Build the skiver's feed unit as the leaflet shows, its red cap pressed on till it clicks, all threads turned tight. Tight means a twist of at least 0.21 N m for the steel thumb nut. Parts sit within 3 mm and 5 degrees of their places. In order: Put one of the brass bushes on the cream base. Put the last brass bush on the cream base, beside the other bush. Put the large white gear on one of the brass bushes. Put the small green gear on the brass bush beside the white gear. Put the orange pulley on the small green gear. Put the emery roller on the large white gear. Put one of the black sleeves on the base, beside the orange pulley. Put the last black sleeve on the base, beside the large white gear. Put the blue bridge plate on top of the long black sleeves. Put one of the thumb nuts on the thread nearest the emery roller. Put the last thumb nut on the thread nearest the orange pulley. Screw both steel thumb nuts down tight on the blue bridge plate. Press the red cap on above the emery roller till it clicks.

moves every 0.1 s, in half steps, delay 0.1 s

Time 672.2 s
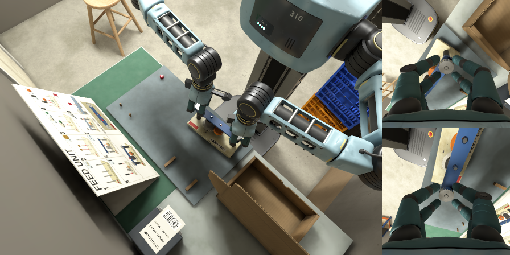C566 R507677354499600500471500404021t518481631i519519631m481519631r481481631e465617417 L536677327500600500496500400021t519519631i519481631m481482631r481519631e601618287

R500500503500396500500 L501500501500394500500
R501500501500442500500 L500500503500440500500
hold
hold
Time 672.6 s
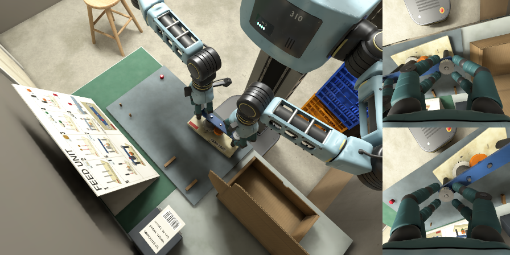C566 R507677354500600500527500404021t518481631i519519631m481519631r481481631e465617418 L536678327500600500552500414021t519519631i519481631m481482631r481519631e601619287

L501498501
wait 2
Rt500504500i500495500m500496500r500504500 Lt500496500i500504500m500505500r500495500
hold
Rt500504500i500495500r500504500 Lt500496500i500504500
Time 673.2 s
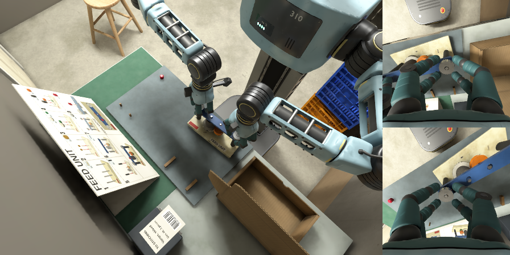C566 R507677354500600500527500404019t518482631i519518631m481519631r481482631e465617418 L536677327500600500552500415020t519518631i519482631m481483631r481518631e601619287

Rt500504500i500495500m500496500r500504500 Lt500496500i500504500m500505500r500495500
Rt500504500i500495500m500496500r500504500 Lt500496500i500504500m500505500r500495500
Rt500504500i500495500r500504500 Lt500496500i500504500r500495500
Rt500504500i500495500m500496500r500504500 Lt500495500i500504500m500505500r500495500
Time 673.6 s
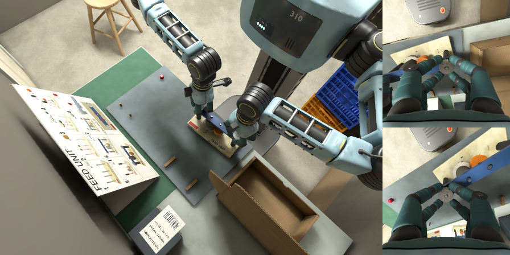C566 R507678354500600500527500404007t518488631i519511631m481513631r481487631e465617418 L536677327500600500552500415009t519512631i519487631m481489631r481512631e601619287

Rt500504500i500495500m500496500r500504500 Lt500495500i500504500m500505500r500495500
Rt500505500i500499500m500499500r500499500 Lt500495500i500504500m500505500r500501500
Rt500505500m500501500 Li500501500m500503500r500499500
Rt500501499i500496498m500498499r500503499 Lt500496498i500505498m500506497r500494497
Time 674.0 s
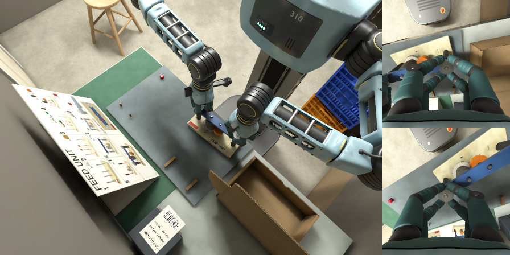C566 R507677354500600500527500404001t518492631i519509632m481512631r481488631e465617418 L536677327500600500552500415003t519509632i519490631m481492632r481510632e601619287

Rt500503498i500491496m500492497r500509497 Lt500493496i500509495m500510494r500488495
R500498503500508500500t500505497i500489495m500490496r500511496 L500500503500508500500i500509496m500509495r500489495
R500498503500548500500 L500498503500548500500r500491496
R500498503500594500500 L500498503500596500500r500491496
